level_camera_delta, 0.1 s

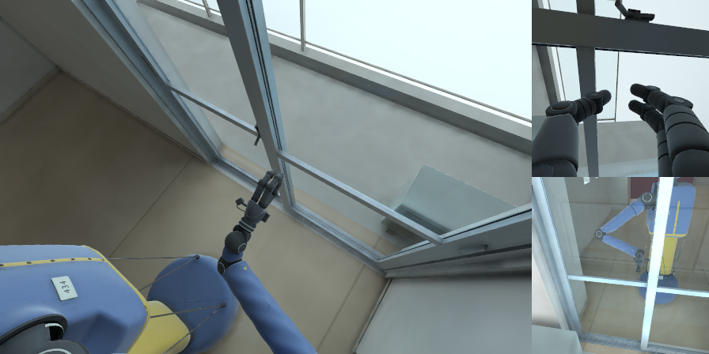R -88 819 340, 57 -14 81, -8 -99 -12, 30, tips 0 -27 177, 15 26 178, -15 25 178. Camera 1739, -14 91 39, 99 16 0

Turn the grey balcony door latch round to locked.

R457503529502500499501t500500500i500500500m500499500
